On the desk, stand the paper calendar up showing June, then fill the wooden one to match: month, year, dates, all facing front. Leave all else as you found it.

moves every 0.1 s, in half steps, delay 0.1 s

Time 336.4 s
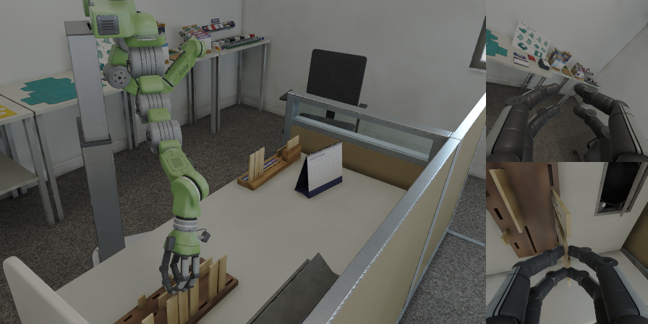C530 R464694428490589456577479440000t518491646i518507646m482505645r482495645e442636527 L428623779471515595575442532020t519518647i518482647m482482647r482518647e393660689

R476468522
R455470544
R457468566
R474466582
R505470591
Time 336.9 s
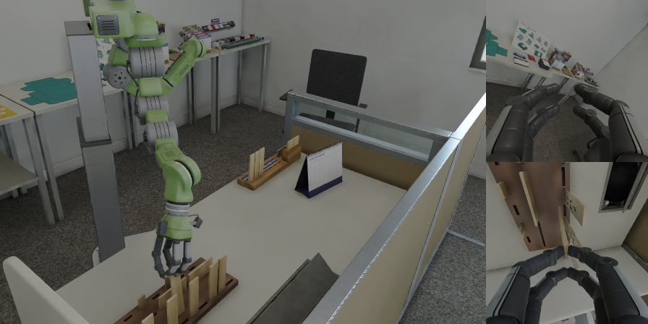C530 R457686436490589456577479440000t519491646i518507646m482505645r482495645e437641535 L428623779471515595575442532020t519518647i518482647m482482647r482518647e393660689

R533478594502500502500
R553484594
R561486593
R565484593504500502500
R565484593
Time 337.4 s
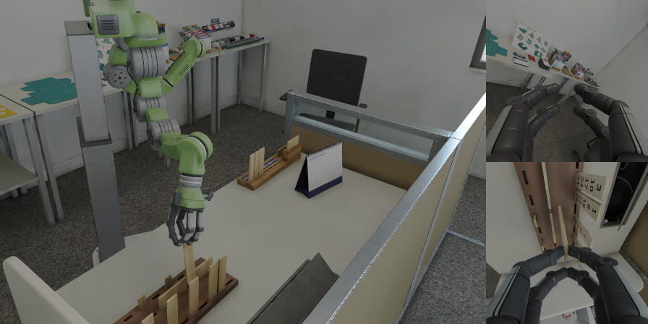C530 R466680460490589456578480441000t519491646i518507646m482505645r482495645e437646552 L428623779471515595575442532020t519518647i518482647m482482647r482518647e393660689

R565484593
R563486593502502502500
R563486593
R563486593
R563486593504500500500
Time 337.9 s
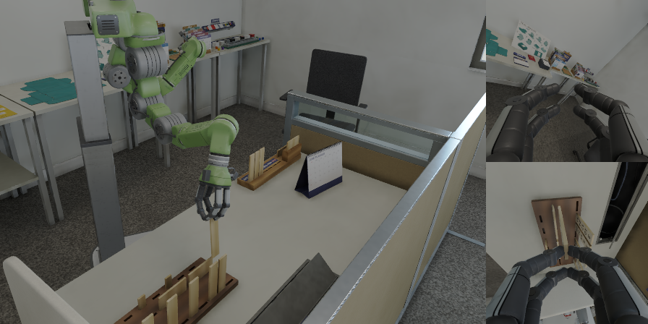C530 R482677483488589457578482440000t519491646i518507646m482505645r482495645e440646564 L428623779471515595575442532020t519518647i518482647m482482647r482518647e393660689

R563486593
R561488595
R556490598502500502500
R554492600
R552492600504500500500
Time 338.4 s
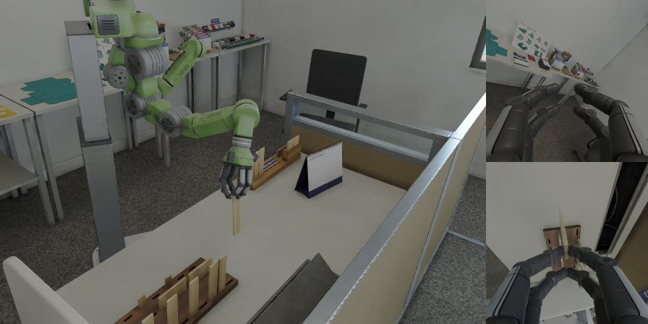C530 R498674508487590458578483440000t519491646i518507646m482505645r482495645e444642573 L428623779471515595575442532020t519518647i518482647m482482647r482518647e393660689

R550494602504500500500
R548496601
R546498603502500502500
R542498603
R540500605
